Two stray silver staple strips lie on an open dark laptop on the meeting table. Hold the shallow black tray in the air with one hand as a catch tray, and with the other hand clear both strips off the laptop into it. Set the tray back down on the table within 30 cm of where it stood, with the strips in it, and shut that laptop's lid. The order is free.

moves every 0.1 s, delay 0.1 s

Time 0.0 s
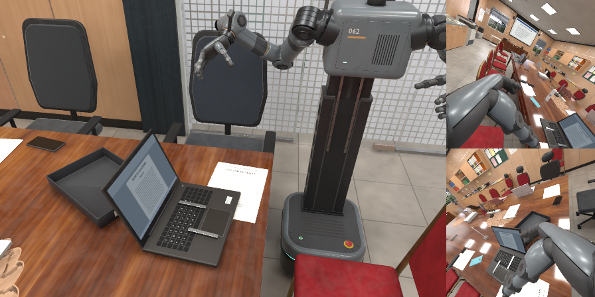C535 R490619541513550414404526501096t517487622i529606624m506607625r482607621e567642625 L637608459409542501502501600096t517513622i529394624m506393625r482393621e737640531

hold
R500499499
R501497497498499500500
R501494494495498500500e499501499
R501489491491497499500e498500500
R502483488488496499500e496500499
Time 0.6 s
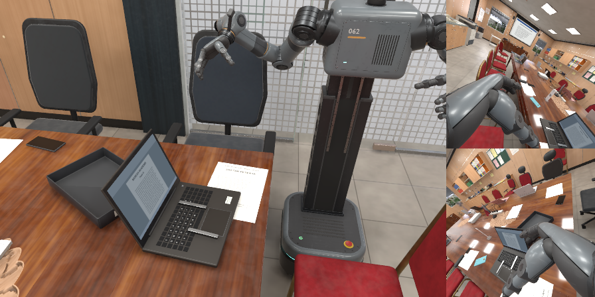C535 R491617539515545412404526497096t517487622i529606623m506607625r482607621e567642624 L637608459409542501502501600096t517513622i529394624m506393625r482393621e737640531

R501478486484495498500e495501497
R500474485480494497500e494502496
R499469486477495496500e493502496
R496464489475496495500e492502496
R491461493472497493500e491502495
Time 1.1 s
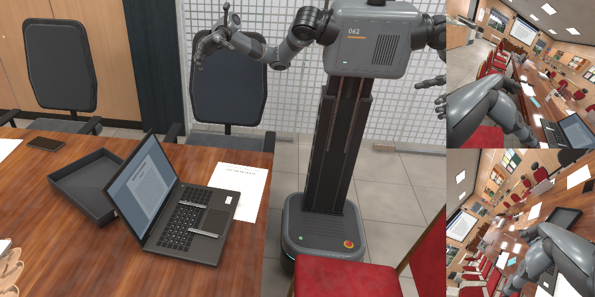C535 R491602531525511404406526479096t517487622i529606623m506607625r482607621e564642623 L637608459409542501502501600096t517513622i529394624m506393625r482393621e737640531

R484460498469498490500e491503494
R476461505467500486500e490503493
R467465511467503483500e490503493
R457473516468505480500e489503492
R448485519469507476500e489502492
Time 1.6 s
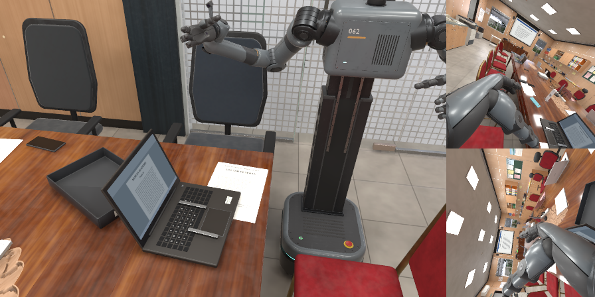C535 R478579534519450415412529463096t517487622i529606623m506607625r482607621e557643620 L637608459409542501502501600096t517513622i529394624m506393625r482393621e737640531

R438498522470509472500e488502492
R431512523471508466500e486501491
R426521523468504458500e481500489
R421526522461500451500e474497486
R422530519456496448500
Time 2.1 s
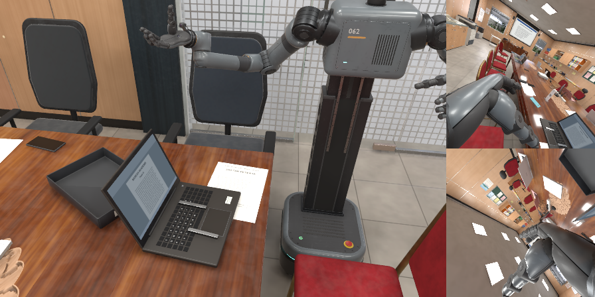C535 R439582549466415460434552446096t517487622i529606623m506607625r482607621e549643615 L637608459409542501502501600096t517513622i529394624m506393625r482393621e737640531

R428538513454495446500
R436544506454495447500
R447548498455496448500
R459549491456497449500e473486483
R470547484458498451500e475485484
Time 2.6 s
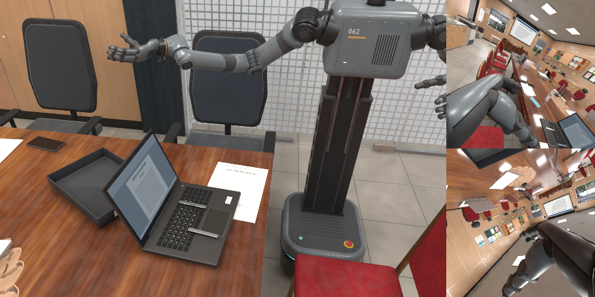C535 R403608555405472511482522404096t517487622i529606623m506607625r482607621e533639606 L637608459409542501502501600096t517513622i529394624m506393625r482393621e737640531

R481542478461499453500e477485484
R490535474464499456500e479485485
R498528472467499459500e482485486
R504521471470500461500e484485487
R508514472474500464500e485485489
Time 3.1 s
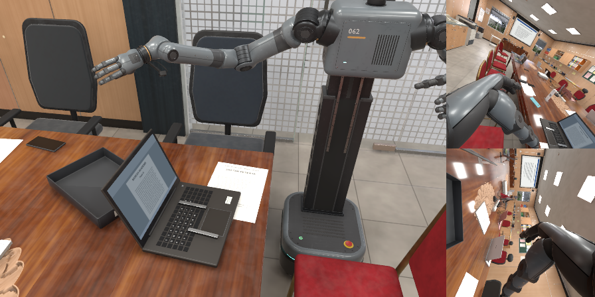C535 R396631541417556500477466409096t517487622i529606623m506607625r482607621e521632597 L637608459409542501502501600096t517513622i529394624m506393625r482393621e737640531

R510508473477500468500e487486490
R511503476481500472500e490487491
R511500479484499476500e492489492
R510498483486499480500e493491494
R508497487490500485500e495493495
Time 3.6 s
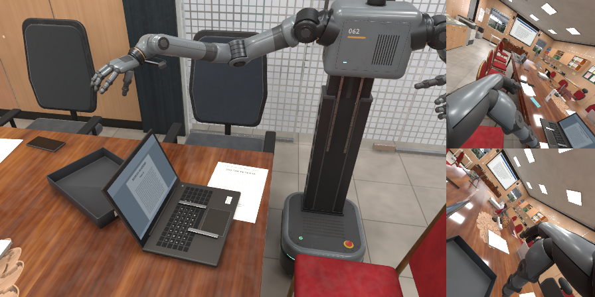C535 R403635527457586470453451426096t517487622i529606623m506607625r482607621e514625592 L637608459409542501502501600096t517513622i529394624m506393625r482393621e737640531

R506497491493500489500e496495496
R504498495496499493500e498497497
R502499498e499499499
Re500499500
hold
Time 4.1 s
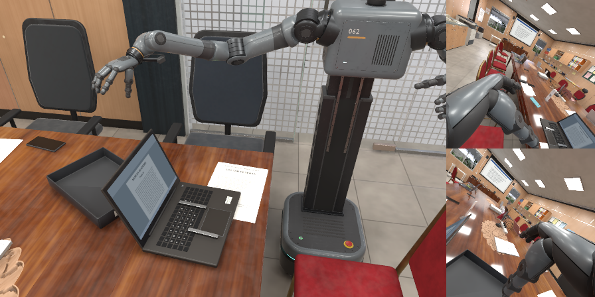C535 R406634523470588462447452431096t517487622i529606623m506607625r482607621e512622590 L637608459409542501502501600096t517513622i529394624m506393625r482393621e737640531

hold
hold
R500501500 L500502500
R500506500e500506501 L500506500e500506499
R500511500e500513501 L500511500e500512499
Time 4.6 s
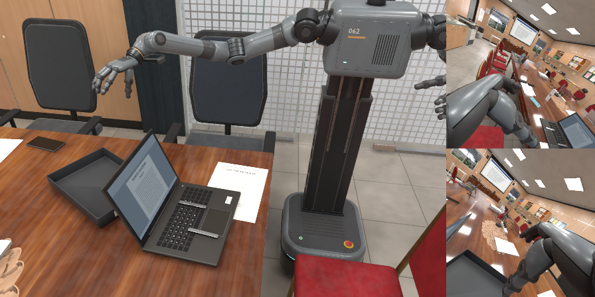C535 R406635523470588462447452431096t517487622i529606623m506607625r482607621e513622590 L637608459409542501502501600096t517513622i529394624m506393625r482393621e737640531

R500516500e500518500 L500516500e500517499
R500520499e500520500 L500520500e500520501
R500525500e501523500 L500525500e500522503
R500526500e501523500 L500526500e500522504
R500523500e501522500 L500523500e500521502
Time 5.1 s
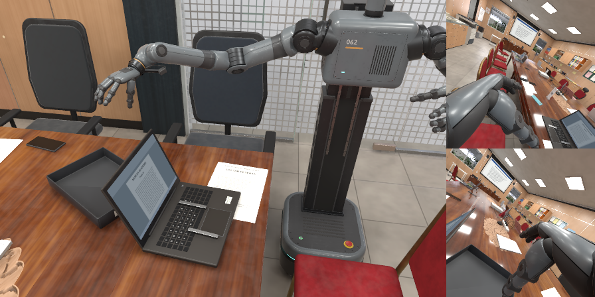C535 R406646523470588462447452431096t517487622i529606623m506607625r482607621e513632590 L637620459409542501502501600096t517513622i529394624m506393625r482393621e737649532

R500519500e500520500 L500519500e500520500
R501519500e500520500 L501519500e500520500
R500519500e500520501 L501519500e500520500
R500520500e500520501 L500520500e500521499
R500520500e500521500 L500520500e500521499
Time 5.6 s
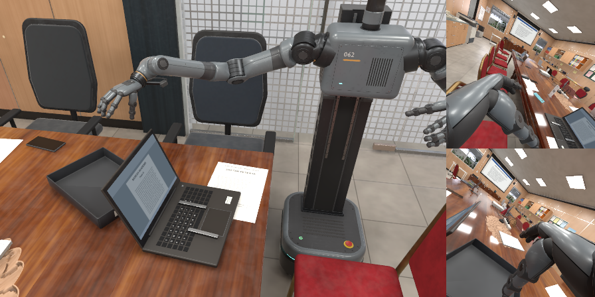C535 R406658523470587462447452431096t517487622i529606623m506607625r482607621e513643590 L637631459409542501502501600096t517513622i529394624m506393625r482393621e737661532

R500521500e500522500 L500521500e500521500
R500521500e500522500 L500521500e500521500
R500521500e500521500 L500521500e500521500
R500520500e500521500 L500520500e500520500
R500519500e500520501 L500520500e500520500
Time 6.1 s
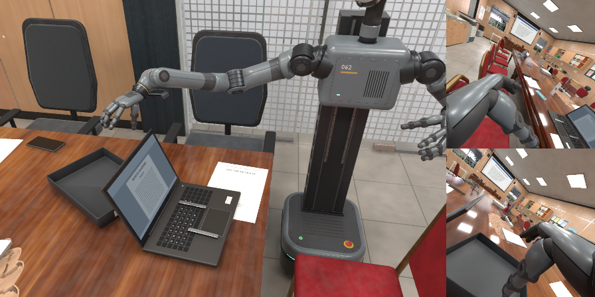C535 R406669523470588462447452431096t517487622i529606623m506607625r482607621e513655590 L637643459409542501502501600096t517513622i529394624m506393625r482393621e737672532

R500519500e500520501 L500520500e500520500
R501519500e500520500 L500519500e500520499
R501520500e500521500 L500519500e500520500
R500520500e500520500 L501519500e500520500
R500518500e500520500 L501519500e500520499
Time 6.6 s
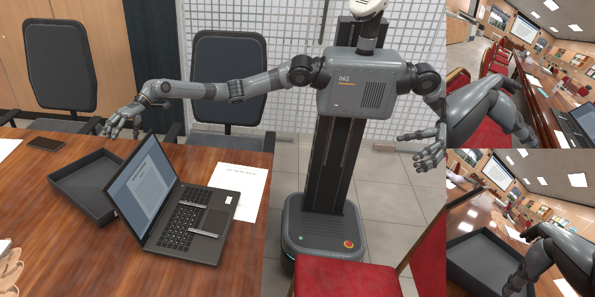C535 R406680523470588462447452431096t517487622i529606623m506607625r482607621e513666590 L637654459409542501502501600096t517513622i529394624m506393625r482393621e737683532

R500513500e499518501 L500514500e500518495
R500508500e499511501 L500508500e500512496
hold
L500501501
hold
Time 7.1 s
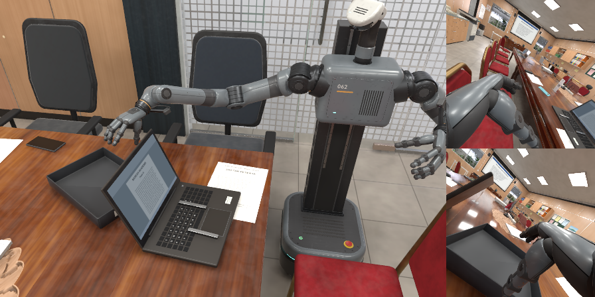C535 R406685522470587462447452431096t517487622i529606623m506607625r482607621e512673590 L637658459409542501502501600096t517513622i529394624m506393625r482393621e737691531

hold
hold
R500510500t500503501i500497501m500497500r500497500
R500519500499501500500t500508502i499492501m500491500r501491500
R500524500t500511501i499489501m500488500r501488500
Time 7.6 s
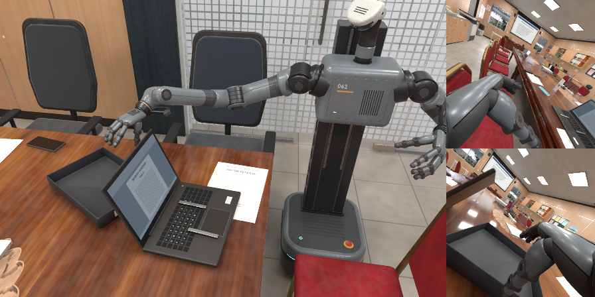C535 R406688523470587462446452431096t517489622i529604624m506605625r482605621e513674590 L637659459409542501502501600096t517513622i529394624m506393625r482393621e737691531

R500524500t500511501i499488500m500488500r501489500
R500521500t500511500i499489500m500488500r501488500
R500516500t500511500i499488500m500488500r501488500
R500509501t500511500i499488500m500488500r501488500
Rt500511500i499489500m500488500r501488500
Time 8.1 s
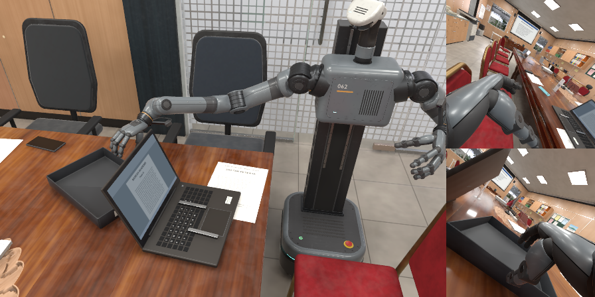C535 R406699523470587461446451431062t517507624i527584625m506585625r484585621e515678589 L637659459409542501502501600096t517513622i529394624m506393625r482393621e737691531

R500500500t500510500i500495500m500495500r500495500
Rt500508500i500495500m500495500r500495500
Rt500502500m500497500
Rt500502500m500497500
R500502499500500499500t500506499i500496499m500498499
